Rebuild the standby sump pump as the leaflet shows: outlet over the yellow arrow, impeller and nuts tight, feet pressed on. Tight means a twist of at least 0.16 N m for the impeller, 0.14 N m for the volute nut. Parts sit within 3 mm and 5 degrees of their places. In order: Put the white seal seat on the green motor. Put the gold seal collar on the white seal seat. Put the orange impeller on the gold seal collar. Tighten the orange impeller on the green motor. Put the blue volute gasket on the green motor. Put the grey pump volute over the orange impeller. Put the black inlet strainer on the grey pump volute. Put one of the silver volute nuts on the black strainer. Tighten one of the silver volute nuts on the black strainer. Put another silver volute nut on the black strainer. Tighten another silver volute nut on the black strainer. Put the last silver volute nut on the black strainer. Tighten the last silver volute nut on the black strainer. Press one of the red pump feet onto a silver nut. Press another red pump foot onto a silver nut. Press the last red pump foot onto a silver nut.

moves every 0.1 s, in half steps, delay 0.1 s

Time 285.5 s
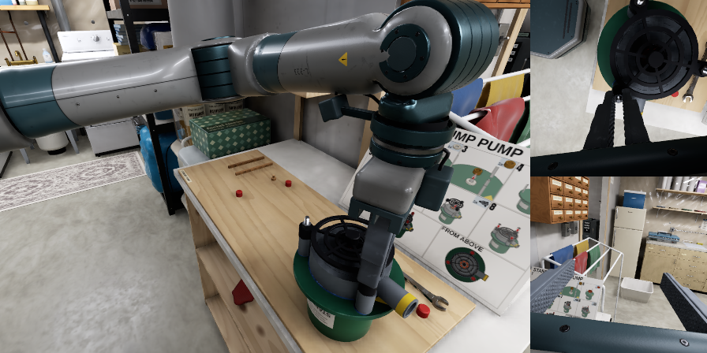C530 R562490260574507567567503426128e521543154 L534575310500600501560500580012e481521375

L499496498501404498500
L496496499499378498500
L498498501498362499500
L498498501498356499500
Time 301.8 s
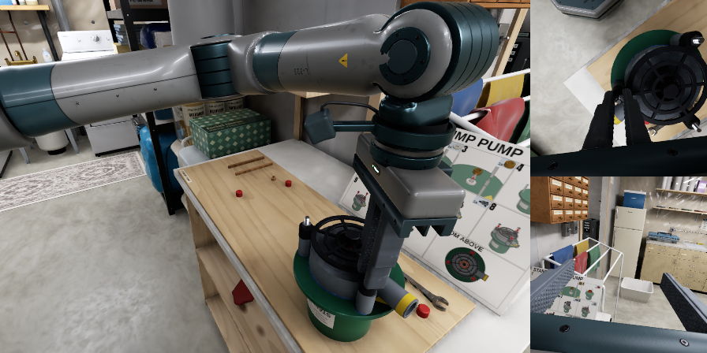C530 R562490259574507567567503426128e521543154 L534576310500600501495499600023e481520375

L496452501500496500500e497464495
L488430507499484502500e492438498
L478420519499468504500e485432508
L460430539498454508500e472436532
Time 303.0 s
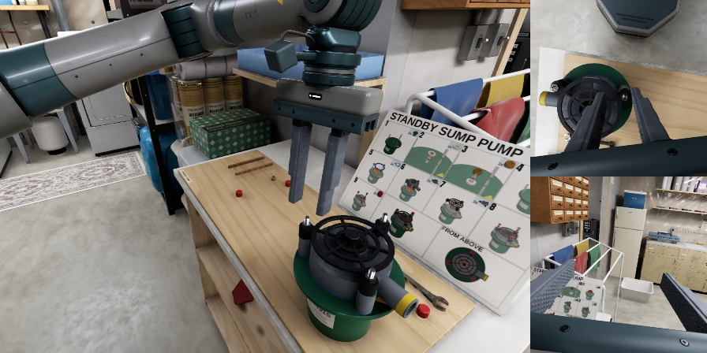C530 R562490260574507567567503426128e521543154 L514565337492599487416501554038e457509408

L451544594481398507500e382538602
L455544595482398503500
L459544595484398500500
L461544595482398497500
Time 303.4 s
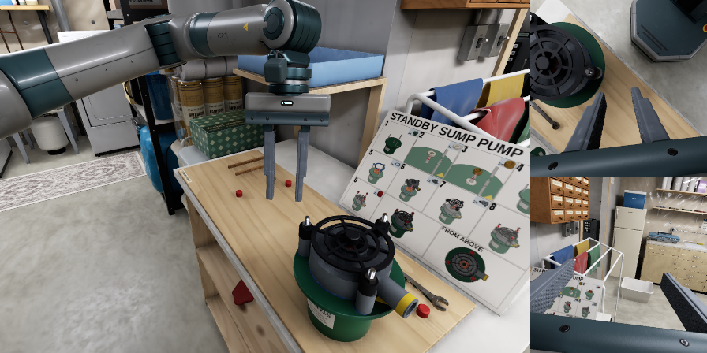C530 R562490260574507567567503426128e521543154 L507573353501597475400500499038e436515424

L463546596483396495500
L466544599483396493500
L466546601486396492500e362530547
L467546605487398488500e361528538
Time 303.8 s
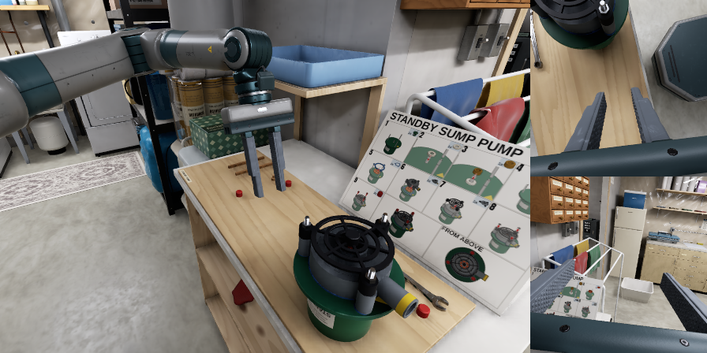C530 R562490260574507567567503426128e521543154 L501581369520594472418500443038e413521435

L466548607489398487500
L463548612492398485500
L462550616494398484500
L456552621497398482500
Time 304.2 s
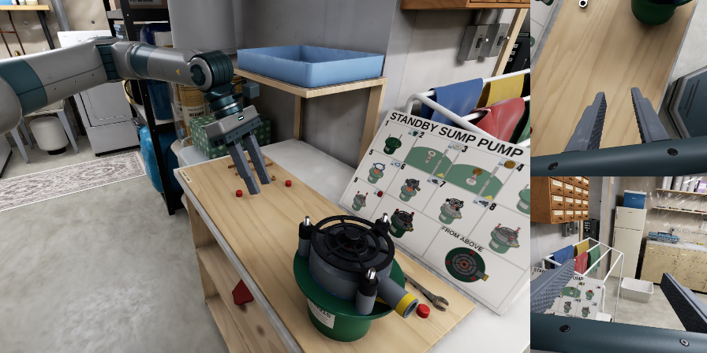C530 R562490260574507567567503426128e521543154 L496589387540590484463500407038e392526439

L453554624499400483500
L449554625500402484500e423534499
L447554624502408484500
L445558617504418487500
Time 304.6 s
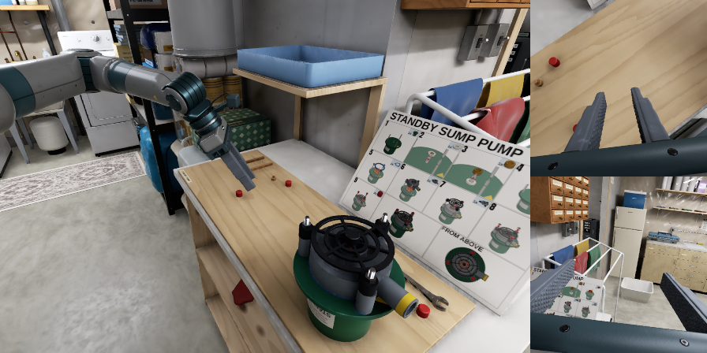C530 R562490260574507567567503426128e521543154 L489598407551586509519500402038e378533439

L446558603505430489500
L456556575504452493500
L470548548503470497500
L483532522
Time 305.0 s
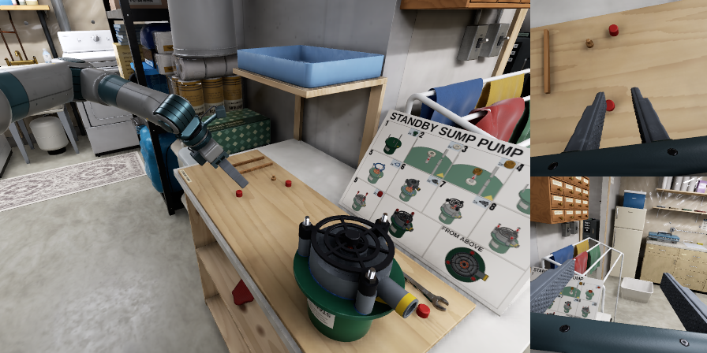C530 R562490260574507567567503426128e521543154 L481608423549582530553499415038e372538438

hold
hold
hold
hold
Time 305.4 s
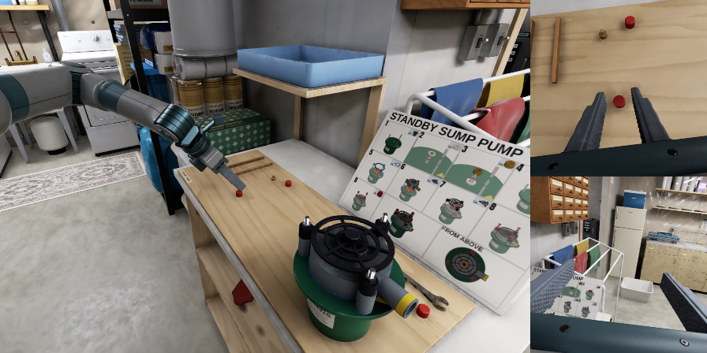C530 R562490260574507567567503426128e521543154 L479611425547582532557499418038e371539438

hold
hold
L501500498
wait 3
L501514502502500501500
L503528505
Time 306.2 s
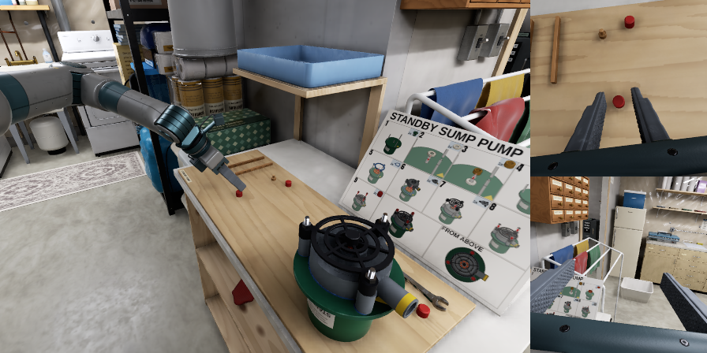C530 R562490260574507567567503426128e521543154 L480611425547582532557499418038e372539438

L504540507
L504538507e513512499
L503528505e510504501
Le508502500
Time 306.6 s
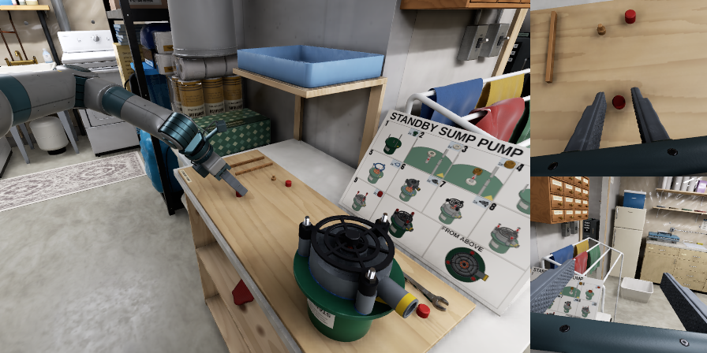C530 R562490260574507567567503426128e521543154 L481617426547582533557500418038e374541438

L500502500501500498500
L498498499501500498462
hold
hold
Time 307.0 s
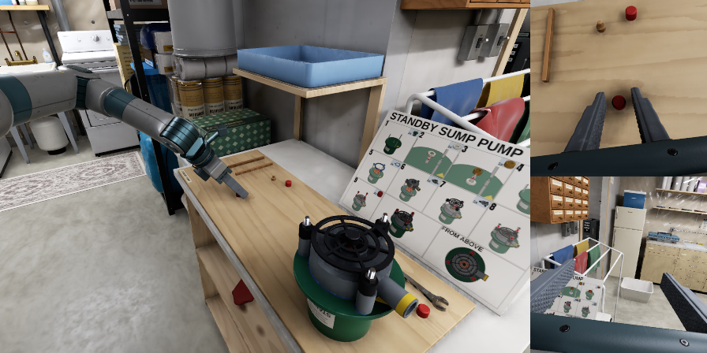C530 R562490260574507567567503426128e521543154 L481618427547582533557500418021e374542438

hold
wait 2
L499476498
L502454492500502500500
L511426476500506500500
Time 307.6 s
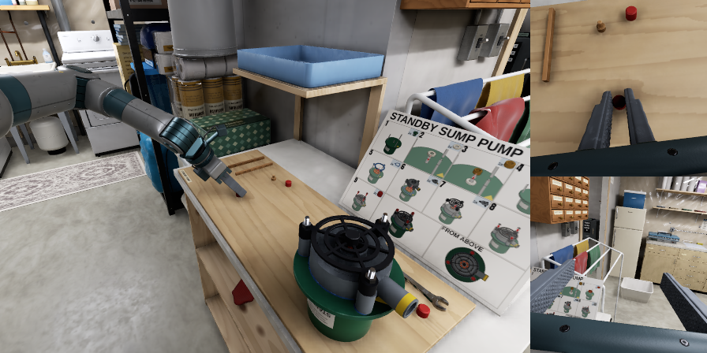C530 R562490260574507567567503426128e521543154 L481617426548582533557500418019e373541438

L521414456499510502500
L532410430500514500500e548464505
L541414412500516500500e569466505
L547420399500518500500
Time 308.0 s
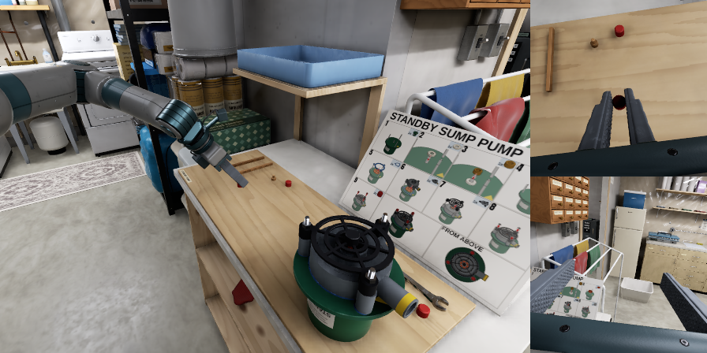C530 R562490260574507567567503426128e521543154 L485603419549582530552500414019e379535439

L550424396499520502500
L551426392499522502500
L551428390500522500500e599468494
L549430389500524500500e598460490
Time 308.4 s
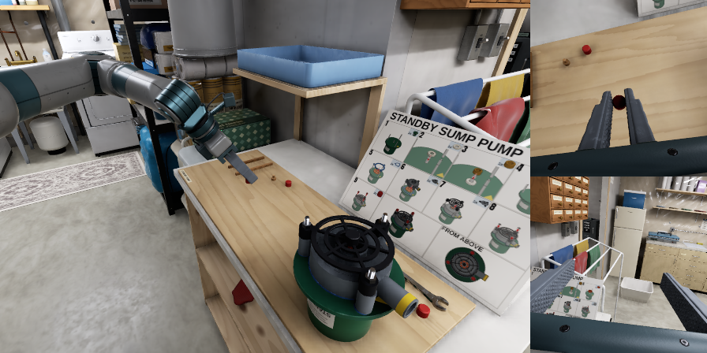C530 R562490260574507567567503426128e521543154 L493591402552582524542500409019e394531439

L549430389500524500500e602454483
L550432387500524500500
L550432387500522500500
L548432387498522499500
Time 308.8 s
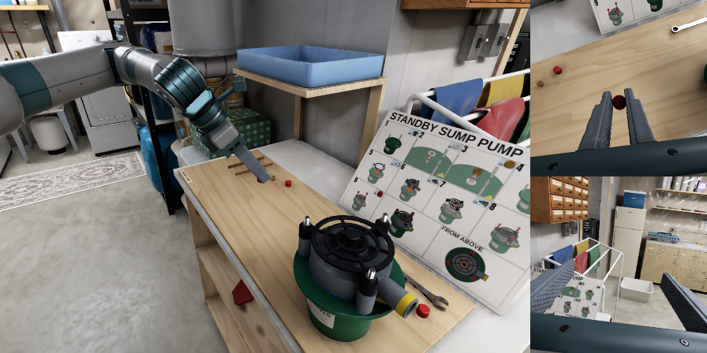C530 R562490260574507567567503426128e521543154 L502580383555582518529501404019e412524435

L547436384498522499500e602454462
L547440382498522499500e602450456
L546444380500522500500
L546452378500520500500
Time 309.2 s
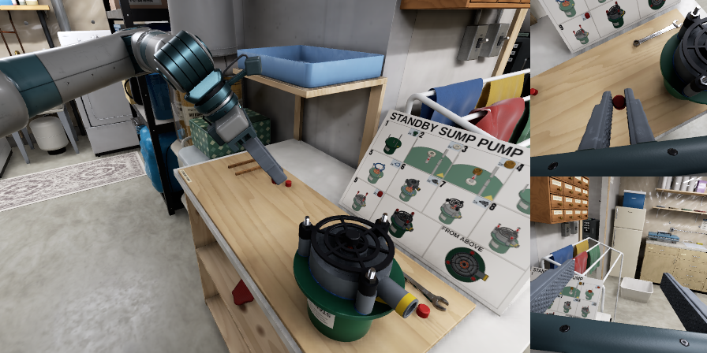C530 R562490260574507567567503426128e521543154 L510570364556582510517500402019e429515428

L544460377500518500500
L538478386498516499500e594480437
L530496400498512499500e583490440
L520514429499508498500
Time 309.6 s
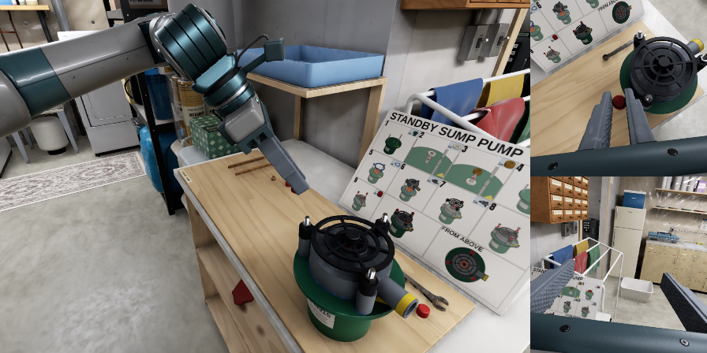C530 R563490259574507567567503426128e521543154 L517564344556583505507500400019e445511418

L510524457
L503522482
hold
hold
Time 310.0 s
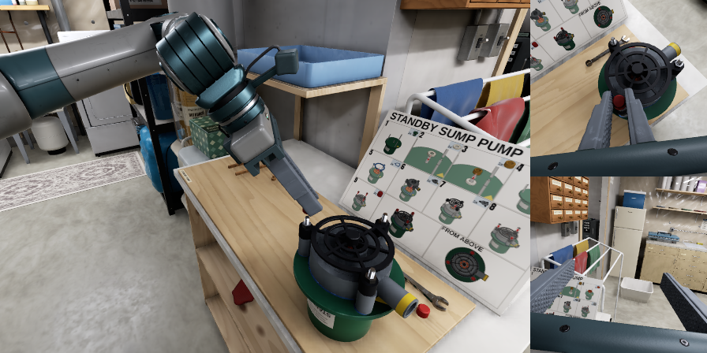C530 R562490260574507567567503426128e521543154 L520567337557582503505500400019e450513414

hold
hold
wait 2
L495498503
hold
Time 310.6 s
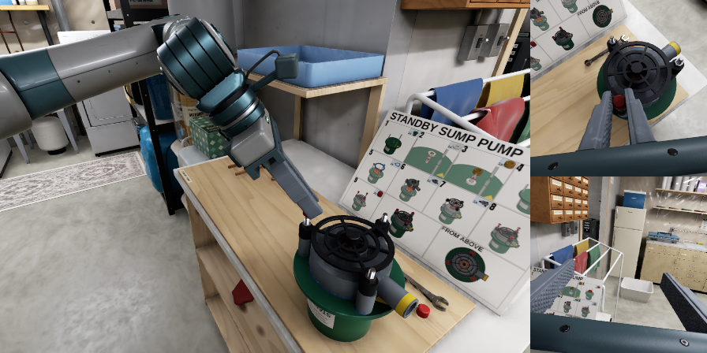C530 R562490260574507567567503426128e521543154 L520568337557582503505500400019e450513414

hold
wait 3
L496502501500502500500
L494506498
L494510500
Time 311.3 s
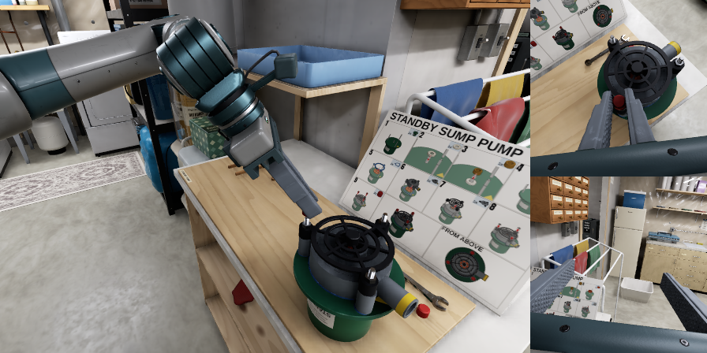C530 R562490259574507567567503426128e521543154 L519568337557582503504500400019e450514415

L496510501
L498510501
L498510499
L498512499
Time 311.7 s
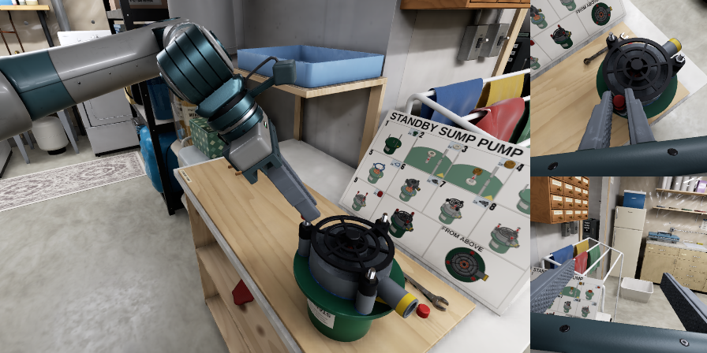C530 R562490260574507567567503426128e521543154 L519570337557582502504500400019e450515415

L498514501
L498512501
L498510501
L496514501
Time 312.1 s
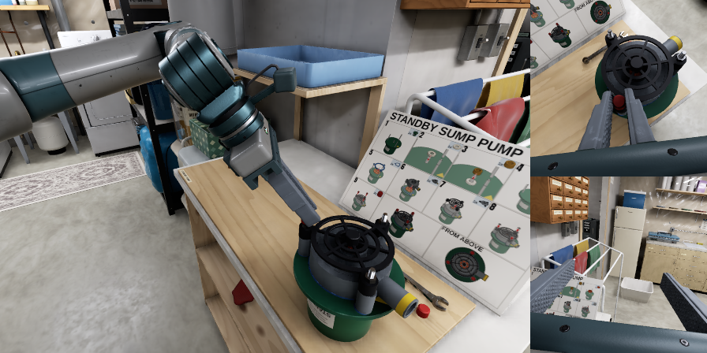C530 R562490259574507567567503426128e521543154 L519572337557582502504500400019e450516415

L498518501
L498522501
L498526501
L498528501
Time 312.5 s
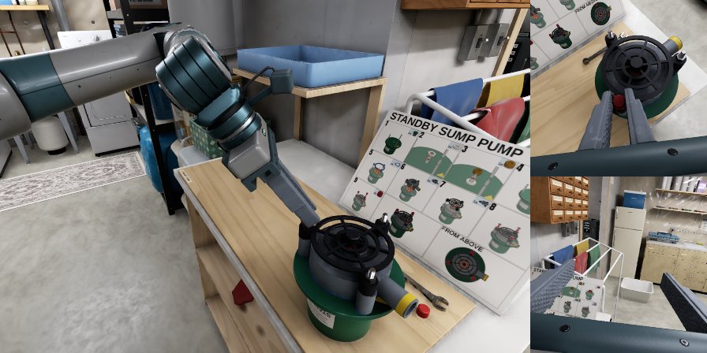C530 R562490259574507567567503426128e521543154 L519572337558581502504500400019e450517415

L499500502500500500500
L499500502499500504500
hold
hold
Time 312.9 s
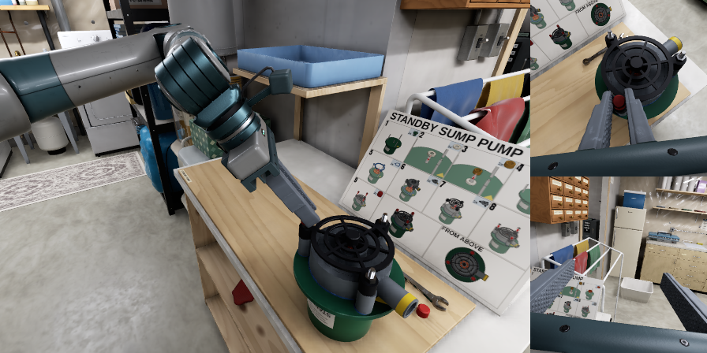C530 R563490260574507567567503426128e521543154 L519572337558582502504500400019e450517415

hold
hold
L498498501499500502500
L498496501
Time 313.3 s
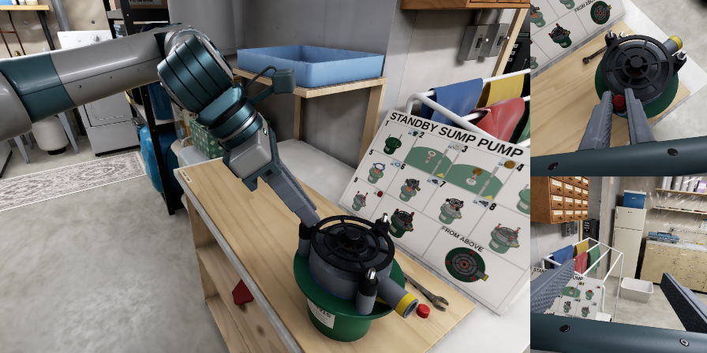C530 R562490259574507567567503426128e521543154 L519572337557582502504500400019e451517415

L498494501
L498492501
hold
hold
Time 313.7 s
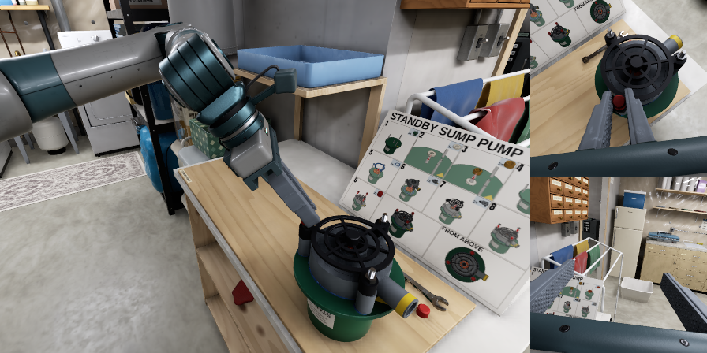C530 R562490259574507567567503426128e521543154 L519572337557582502504500400019e451517415

L496498501
hold
hold
hold
L498498501500500500500
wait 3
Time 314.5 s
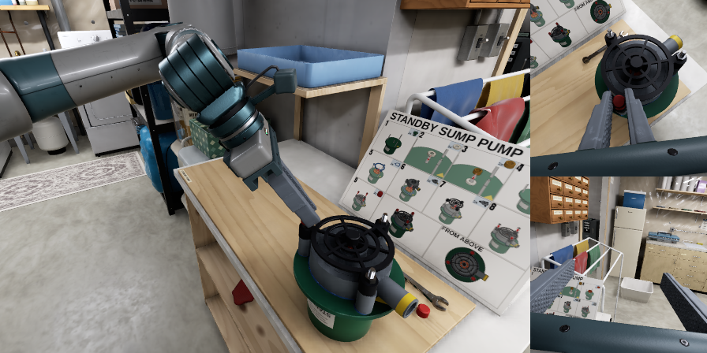C530 R562490259574507567567503426128e521543154 L519572337557582503504501400019e451517415

L498498501500500500513
L498496501
L498492501
L492480500498500499500
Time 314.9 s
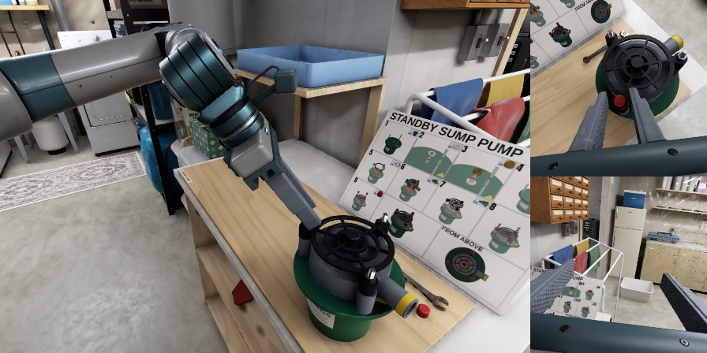C530 R562490260574507567567503426128e521543154 L519572337557582503504501400032e451517415

L485462500
L479446502
L476440510500496500500
L480454528501494498500
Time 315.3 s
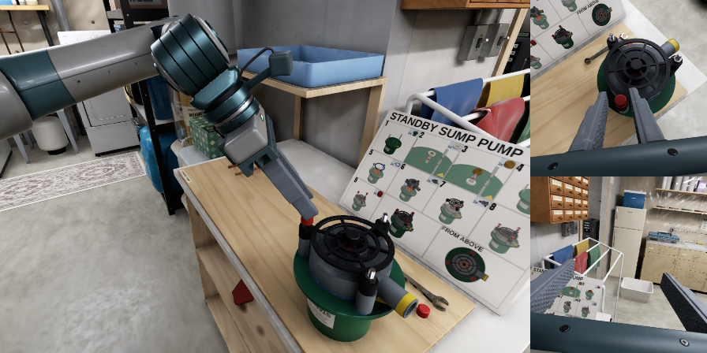C530 R562490260574507567567503426128e521543154 L517564337557582502504500400032e449512415

L484478550501492498506
L491506578501492498500e443516542
L492528604500490500500e425528554
L493544621500486500500
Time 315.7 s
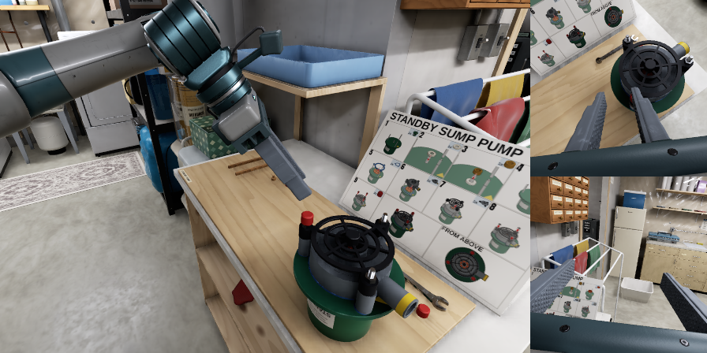C530 R562490260574507567567503426128e521543154 L515563348557582505509500400038e440513421

L494552627500484500500
L496554628501482498500
L498554628501482498500
L500556629501482498500e419546538
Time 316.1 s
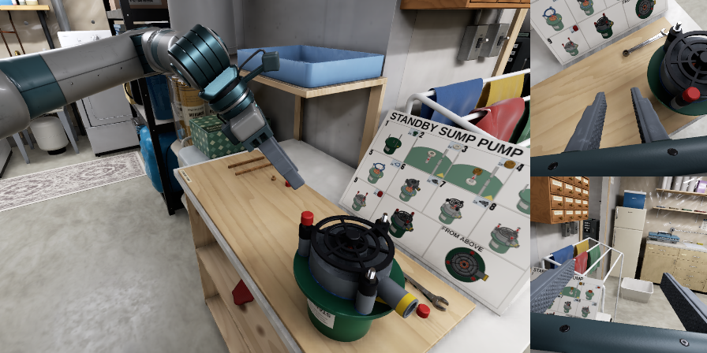C530 R562490260574507567567503426128e521543154 L515572369557582510518500402038e426521430

L499556631501482498500e423540531
L499556631501480496500e424536529
L497556630501480496500
L500556629501480496500
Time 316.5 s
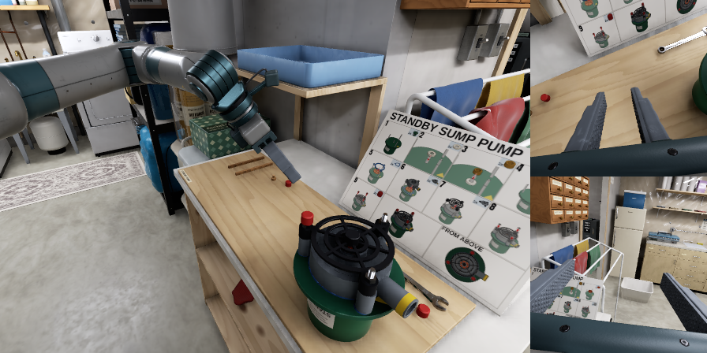C530 R562490260574507567567503426128e521543154 L516582390556581516529500404038e413527435

L500556629501482498500
L500558629501482498500
L502556627502482499500e460530508
L503560625502482499500e467528505
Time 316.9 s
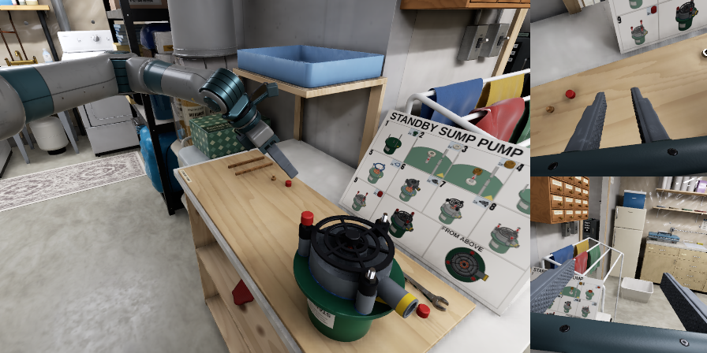C530 R562490260574507567567503426128e521543154 L516592411555581522538499408038e404533437

L503560625502484499500e474526503
L502562619501486498500e479524502
L502562613501488498500
L501558592501490498500
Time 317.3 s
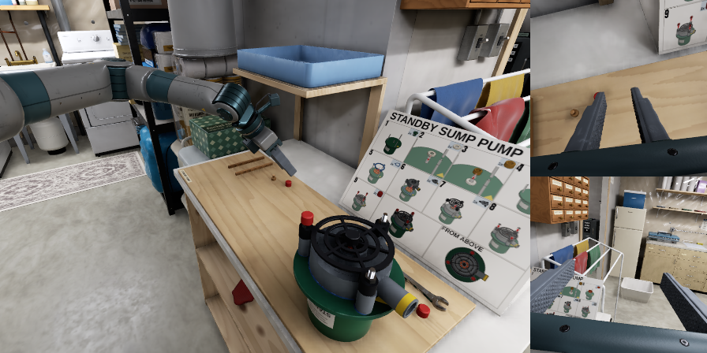C530 R562490260574507567567503426128e521543154 L517602431553580527546500411038e400537438

L501550563
L501536534
hold
L499506502
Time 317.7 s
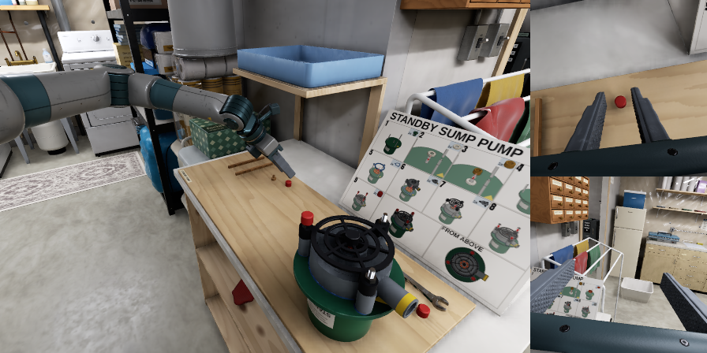C530 R562490260574507567567503426128e521543154 L518609440553580528548499412038e400541438

hold
L498500499
hold
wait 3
L499498498
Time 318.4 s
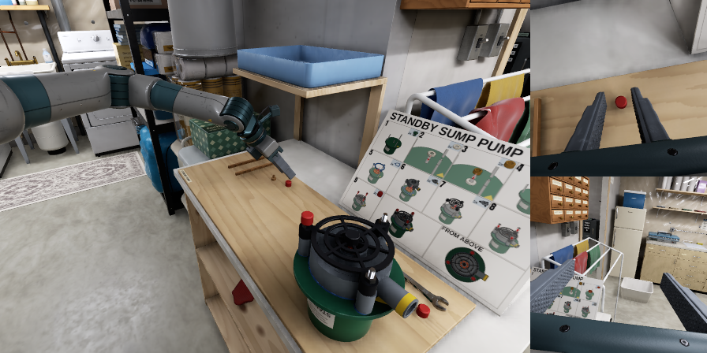C530 R562490260574507567567503426128e521543154 L518610440553580529548500412038e400541438

hold
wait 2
L500510500
L504522501
L506534502502500501500
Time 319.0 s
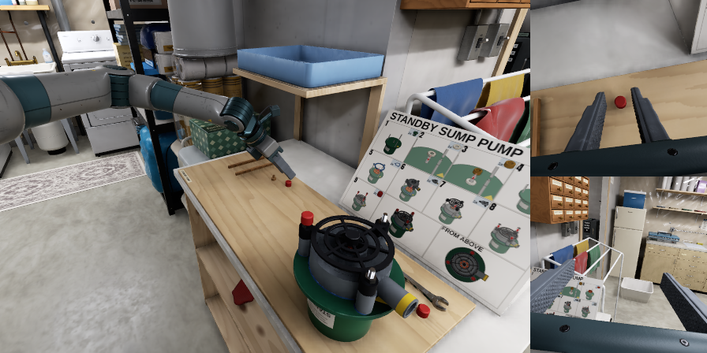C530 R562490260574507567567503426128e521543154 L518610439553580529548500412038e400542437

L505536504
L505534504
L503528503
L503516503
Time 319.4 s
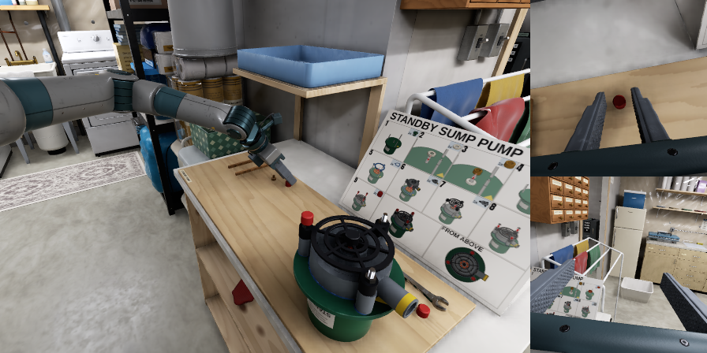C530 R562490260574507567567503426128e521543154 L519616440552580529548500412038e402545437

L500508500
hold
L498500499500500500462
L498498499
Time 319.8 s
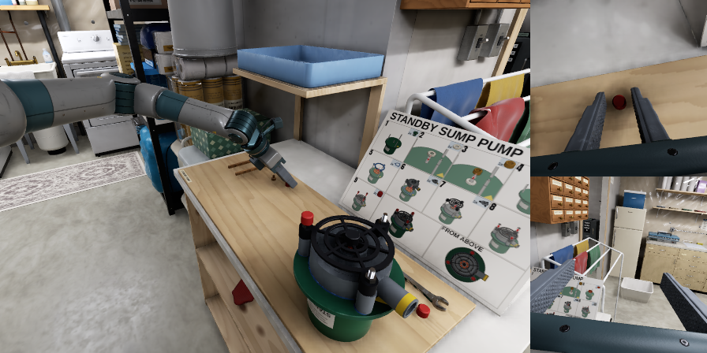C530 R562490260574507567567503426128e521543154 L519618440552580529548500412038e402545436

hold
hold
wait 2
L499476496
L501452488500502500500e503472503
